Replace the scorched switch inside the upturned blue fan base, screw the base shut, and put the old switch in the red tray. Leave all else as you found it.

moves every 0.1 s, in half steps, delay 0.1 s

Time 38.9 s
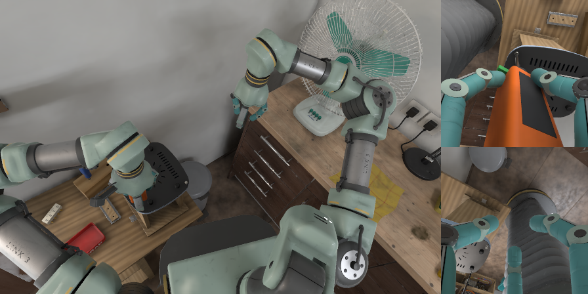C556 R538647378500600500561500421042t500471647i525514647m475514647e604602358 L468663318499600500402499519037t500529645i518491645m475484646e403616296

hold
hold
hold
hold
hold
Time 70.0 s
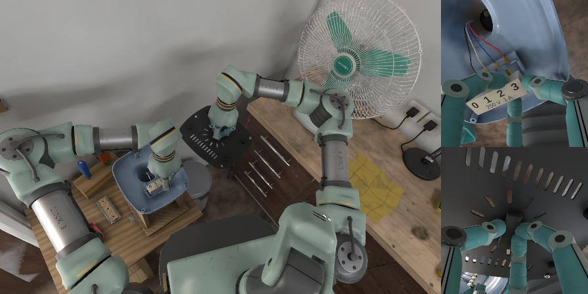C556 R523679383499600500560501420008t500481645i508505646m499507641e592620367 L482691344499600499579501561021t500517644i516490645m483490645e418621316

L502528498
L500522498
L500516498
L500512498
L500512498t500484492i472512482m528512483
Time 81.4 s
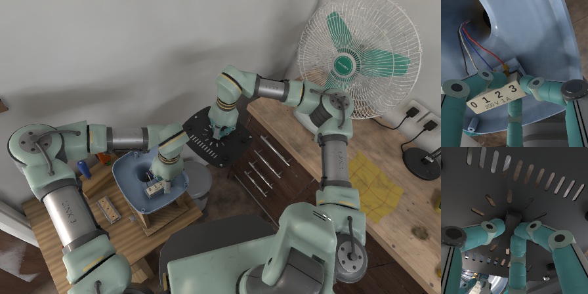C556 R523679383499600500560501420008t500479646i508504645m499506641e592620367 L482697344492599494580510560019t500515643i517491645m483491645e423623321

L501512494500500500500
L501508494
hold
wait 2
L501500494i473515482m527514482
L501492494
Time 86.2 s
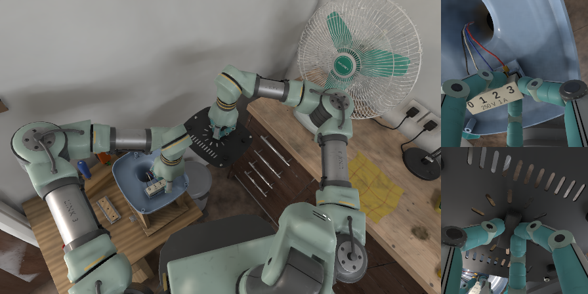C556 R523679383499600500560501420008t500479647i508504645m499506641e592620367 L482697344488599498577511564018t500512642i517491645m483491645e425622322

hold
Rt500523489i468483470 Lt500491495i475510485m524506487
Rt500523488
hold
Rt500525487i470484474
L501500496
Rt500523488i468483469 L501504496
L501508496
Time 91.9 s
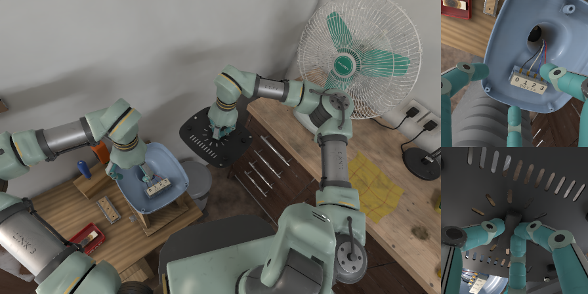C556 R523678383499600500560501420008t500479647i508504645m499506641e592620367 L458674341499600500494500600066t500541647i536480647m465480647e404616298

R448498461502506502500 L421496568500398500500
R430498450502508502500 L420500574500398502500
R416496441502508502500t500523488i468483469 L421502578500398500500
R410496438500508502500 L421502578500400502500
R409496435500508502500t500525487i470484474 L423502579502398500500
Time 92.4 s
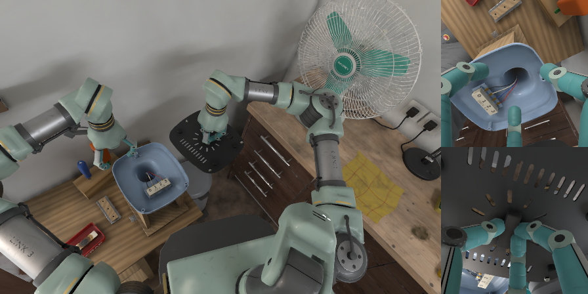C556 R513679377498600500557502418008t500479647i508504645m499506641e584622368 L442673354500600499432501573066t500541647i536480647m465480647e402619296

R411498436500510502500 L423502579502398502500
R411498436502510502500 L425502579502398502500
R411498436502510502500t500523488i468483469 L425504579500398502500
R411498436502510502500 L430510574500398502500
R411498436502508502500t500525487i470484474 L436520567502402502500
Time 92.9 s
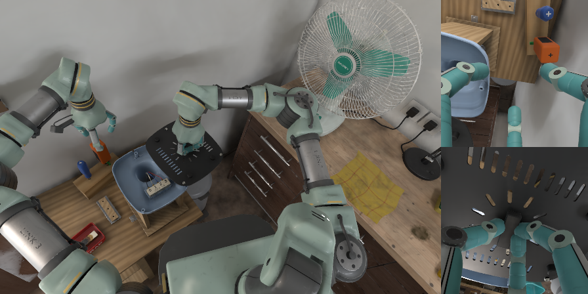C556 R495679365497600501552502415008t500479647i508504645m499506641e567622366 L426674370500600499401500513066t500541647i536480647m465480647e406621303

R410498438502508502500 L448552555502424500500
R410498438502508502500 L459588543502448500500
R414502438500510502500t500523488i468483469 L475624526
R421510444500508502500 L487638512
R445526459500506502500t500525487i470484474 L498606502
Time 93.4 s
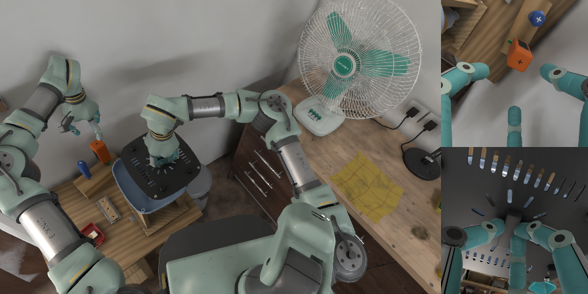C556 R477679353496600502547503412008t500479647i508504645m499506641e549622361 L416686381501600499407500465066t500541647i536480647m465480647e410629310

R470538476 L502560498502498502500
R492542488
R503538494t500523488i468483469
R505526497 L505498497500500500500
Rt500525487i470484474
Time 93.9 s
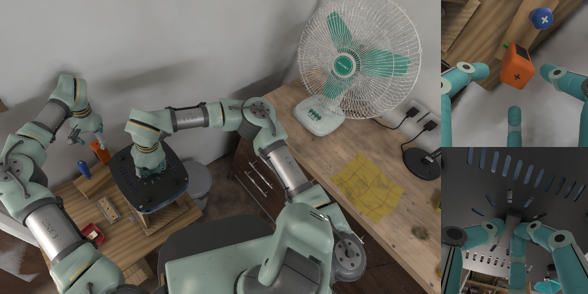C556 R469686348495600502544503411008t500479647i508504645m499506641e541627359 L415700382500600500407500463066t500541647i536480647m465480647e410637311

hold
hold
Rt500523488i468483469
hold
Rt500525487i470484474
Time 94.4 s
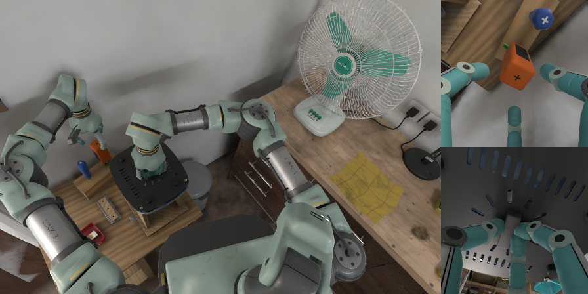C556 R469688348495600502545504411008t500479647i508504645m499506641e541629359 L415700381500600500407500463066t500541647i536480647m465480647e410637311

hold
L507494497
Rt500523488i468483469
hold
Rt500525487i470484474
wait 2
R504502499t500523488i468483469
R506506499
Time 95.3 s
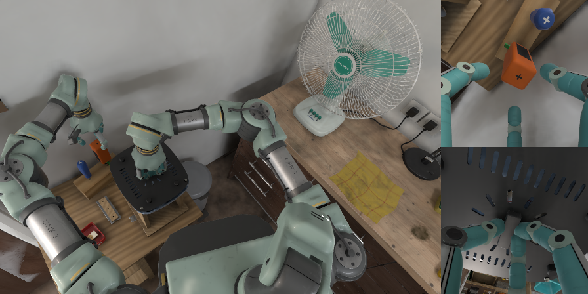C556 R469688348495600502545504411008t500479647i508504646m499506641e541629359 L415699381500600500407500463066t500541647i536480647m465480647e410637311

R506508499t500525487i470484474
hold
hold
Rt500523488i468483469
hold
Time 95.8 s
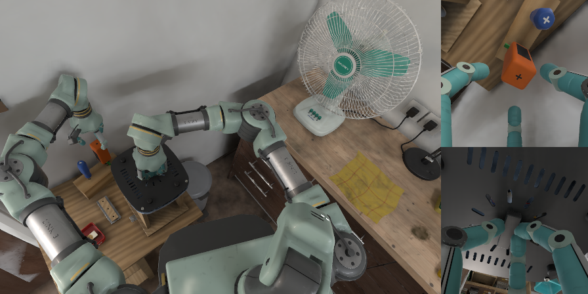C556 R470689348495600502545504411008t500479647i508504645m499506641e542630359 L415699381500600500407500463066t500541647i536480647m465480647e410637311

Rt500525487i470484474
hold
R502500498
Rt500523488i468483469
R502502498
R502502498t500525487i470484474
hold
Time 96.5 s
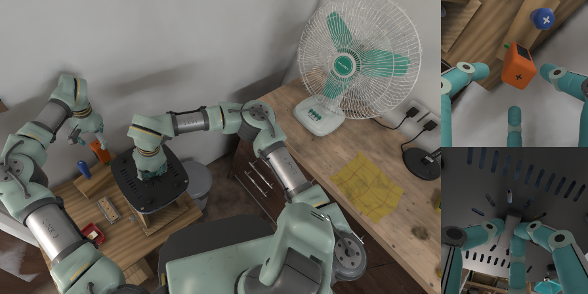C556 R470690348495600502545504411008t500479647i508504645m499506641e542630359 L415699381500600500407500463066t500541647i536480647m465480647e410637311

R505500497
Rt500523488i468483469
hold
Rt500525487i470484474
hold
hold
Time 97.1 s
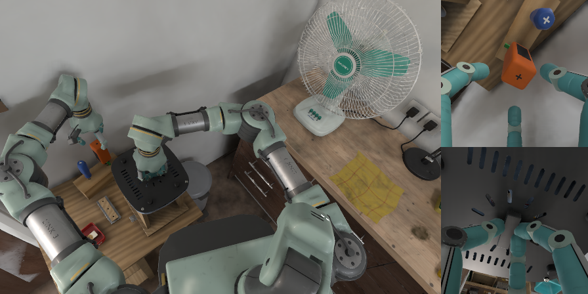C556 R470691348495600502545504411008t500479647i508504645m499506641e542631359 L415699381500600500407500463066t500541647i536480647m465480647e410637311

R502500498t500523488i468483469
hold
R502502498t500525487i470484474
R502502498
R504500499500500502500
R504498499497500504500t500523488i468483469
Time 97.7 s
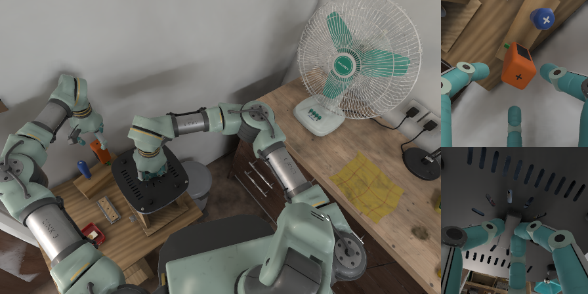C556 R470691348495600502545504411008t500479647i508504646m499506641e542631359 L415699381500600500407500463066t500541647i536480647m465480647e410637311

hold
R504496499t500525487i470484474
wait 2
Rt500523488i468483469
hold
Rt500525487i470484474
R504498499
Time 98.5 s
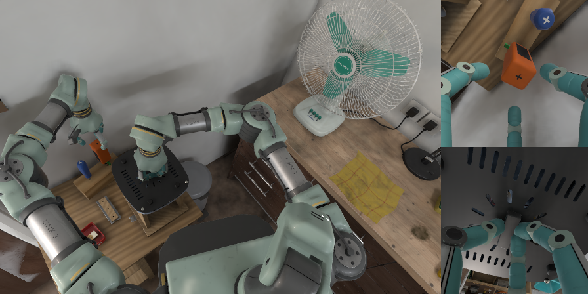C556 R470691348494600500545503411008t500479647i508504645m499506641e543632360 L415699381500600500407500463066t500541647i536480647m465480647e410637311

R502500498
R502502498t500523488i468483469
R502502498498502500500
R502498498496502499500t500525487i470484474
R502496500494502499500
hold
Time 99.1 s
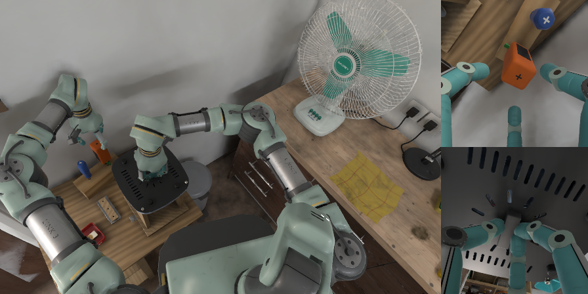C556 R470692348494600499544502410008t500479647i508504645m499506641e543632360 L415699381500600500407500463066t500541647i536480647m465480647e410637311

Rt500523488i468483469
hold
Rt500525487i470484474
hold
L502500498
R505498497t500523488i468483469 L500520502
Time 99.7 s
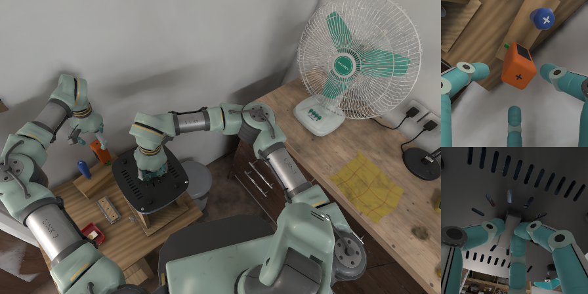C556 R470692348494600497544500410008t500479647i508504646m499506641e543633360 L415699381500600500407500463066t500541647i536480647m465480647e410637311

R505500497502498500500 L497544504
R504504499t500525487i470484474e496512499 L497570504
R502506498 L498586502
R502504498 L500598500
Rt500523488i468483469 L500600498
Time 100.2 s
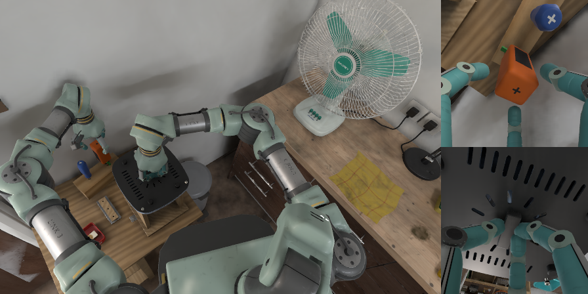C556 R470693348495600498544501410008t500479647i508504645m499506641e543634360 L415711382500600499407500463066t500541647i536480647m465480647e411643312

Rt500524487i470484474 L502596498
L503588496
L503568496
L503548496
L503526496
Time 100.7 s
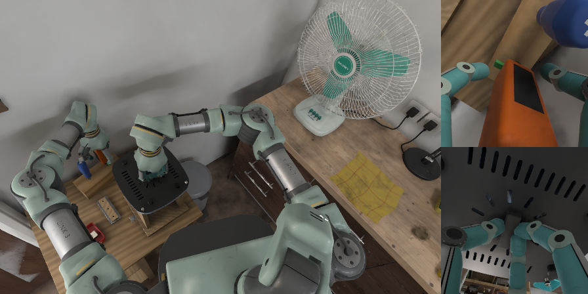C556 R470693348495600498544501410008t500479647i508504645m499506641e543634360 L414728382500600499407500463066t500541647i536480647m465480647e414654313

hold
hold
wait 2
R502498498500500500500t500513494i483491489m510492492 Lt500495500i495503500m505503500
Rt500499500i499500500m501500500
Rt500498500i501501500m499501500 Lt500495500i495503500m505503500
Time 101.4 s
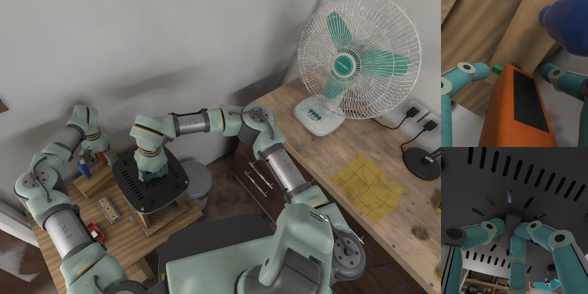C556 R470693348495600498544501410009t500479647i509504646m499506641e543634360 L414731382500600500407500463062t500539647i534481647m466481647e414656313

Rt500497500i502501499m497501500 Lt500495500i495503500m505503500
Rt500497500i502501499m497502500 Lt500495500i495503500m505503500
Rt500493500i509506500m488505503 Lt500495500i495503500m506503500
Rt500492500i511507501m485505504 Lt500495500i495503500m501500499
Rt500492500m485504504 Lt500499500i495503500m500500499
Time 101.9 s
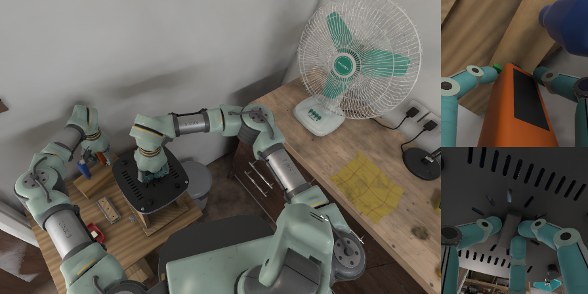C556 R470693348495600498544501410021t500473647i514508646m492509642e543634360 L414731382500600500407500463047t500532647i527485647m472484648e414656313

Ri507504501m490503503 Lt500501500i495503500
Rt500501500i506504501m494502502 Lt500494498i493504497m510507497
Rt500505500i506504501m496501501 Lt500482493i481511490m524514490
Rt500507500 Lt500472488i469518480m534520481
Ri505503501 Lt500472487i467519478m535520479
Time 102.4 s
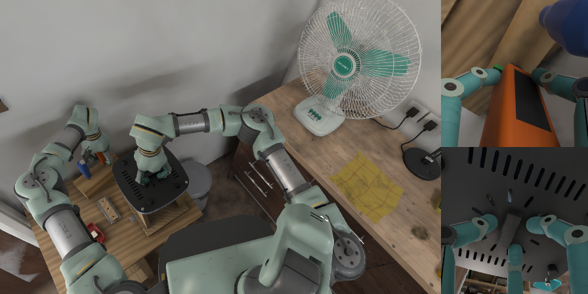C556 R470693348495600498544501410037t500470647i522512646m479513646e543634360 L414731382500600500407500463042t500530646i523487646m474484646e414656313

Lm533521479
R505492497 L502490498i468518479
R505482497i503502502 L502478498
R505462497 L502458498i468517479
R502438498i499499500 L502432498
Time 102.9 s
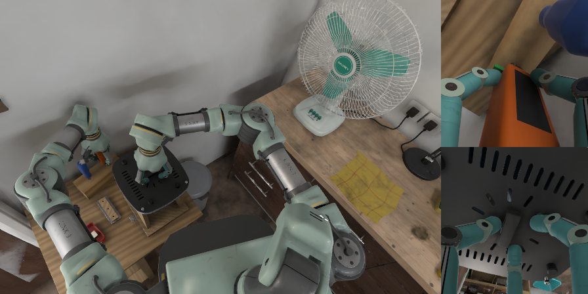C556 R470692348495600498544500410038t500474647i526515647m478513646e543634360 L414730382500600499407500463040t500529646i522488646m475484646e414656313

R503434496i497498499 L502412498
R503452496 L503396496
R503474496 L503404496
L505434497
L504466499
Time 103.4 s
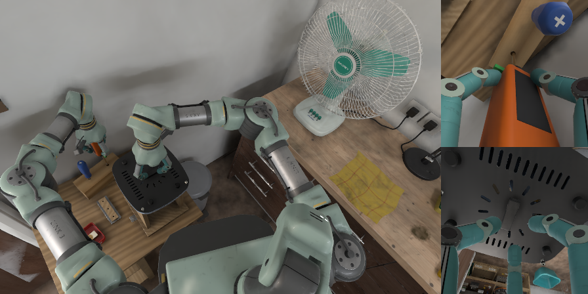C556 R470683348495600498544501410037t500474647i523513647m478513646e543627359 L414714382500600500407500463040t500529646i522488646m475484646e412647312

Ri499500500
hold
Lm533522478
R510494502t500504500i497498500m503498500
R543472521t500505500i496497500
R583446543t500505500i496497500m503498500 L503486496
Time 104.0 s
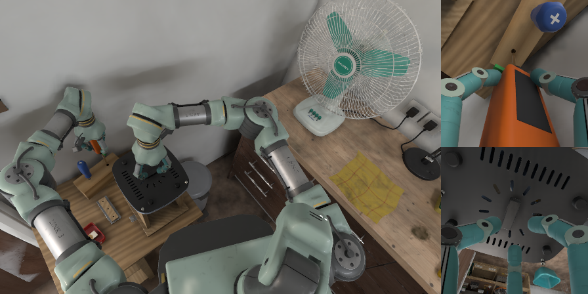C556 R470683348495600498544501410035t500475647i522513647m478513646e543627359 L414712383500600500407500463040t500529646i522488646m475484646e411645312

R617424560t500505500i496497500m504498500 L505442497
R628416566498500502500t500505500i496498500m504498500 L505390497
R614418563492506511500t500505500i495498500m504498500 L505346497
R587426556485512524500t500505500i495498500m504498500 L503328496m532523478
R549448542470524547500t500505500i495497500m504498500 L503324496
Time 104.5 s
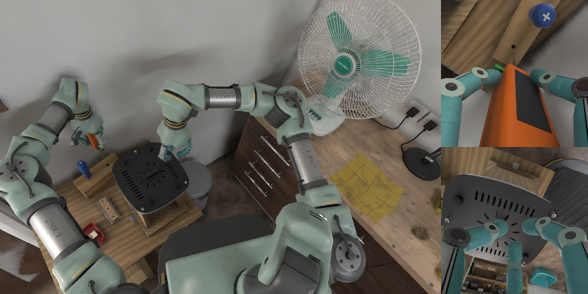C556 R488671359493600497544500410021t500483647i516509647m484510646e562619365 L414701383500600500407500463040t500529646i522488646m475484646e411638312

R517468530459534565500t500505500i495497500m504498500e615618529 L503324496
R494486519450542580500t500505500i495497500m504497500 L507326495
R481492513447546585500t500505500i495497500m504497500 L520332494500498500500
R472496509444548587500t500505500i495497500m504497500 L557366479500484502500
R465498503444548589500t500505500i495497500m504498500 L601406461500466502500i469516480
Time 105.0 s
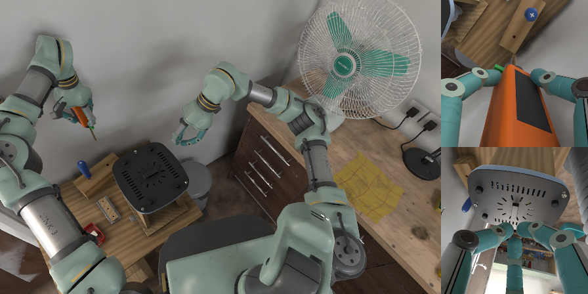C556 R491664365452585479526490404006t500491647i509505647m489506647e585639369 L415667382500600500407500462040t500529646i522488646m475484646e415618312

R459500502444546589500i495497500m504498500 L637450445500452502500
R457500502444546589500m504497500 L653476438500446500500
R455502501444546589500t500503499m505497500 L659490438502444500500
R455502501447546585500t500506497i493495495m505497497 L654496441500446500500
R467500500461534564500t500506497i494496496 L615498455500460500500
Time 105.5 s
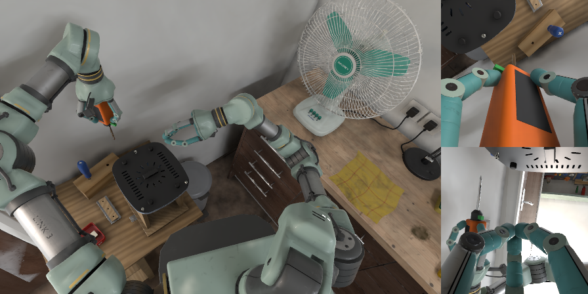C556 R482663365408533478509463407000t500493648i507504649m492504648e593679360 L438656374499600500421499438040t500529646i522488646m474484646e414612309

Rm504498497
Rt500506497i493495496m505497497 L527498487
Ri493495496
hold
R501498496t500505497i493496496 L502496498
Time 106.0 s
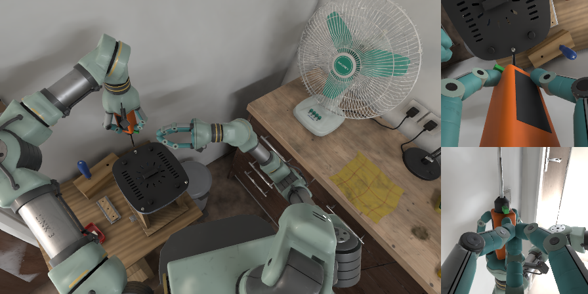C556 R477662366401504489508450414000t500494647i506504648m493504647e590698348 L453656369499600500433499426040t500529646i522487646m475484646e416613311

hold
hold
R501498494i494496496
hold
hold
hold
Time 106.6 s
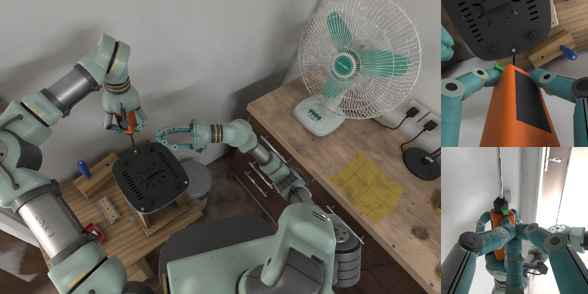C556 R477663366401504489508450414000t500494647i506504648m493504647e590698348 L453656369499600500433499426040t500529646i522487646m474484646e416613311

hold
R471498502t500504497i494497496
R444498507
R427498510t500504498i494497497
R431498511t500504498
R445498510500502500500
